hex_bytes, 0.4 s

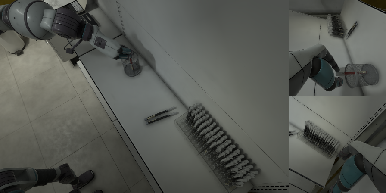R 82 509 -113, 0 100 0, 84 0 55, 119, tips 21 -14 152, 30 130 154, 6 130 155. L -120 584 531, 51 72 48, -72 5 69, 9, tips 22 -37 153, 24 -79 155, 8 -55 91. Camera 731, -6 88 46, 100 7 0

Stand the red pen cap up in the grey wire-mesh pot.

80080080080080080000080080080080080080080080080077D7FD55E800800800D497FF8338007F47D1800800800815
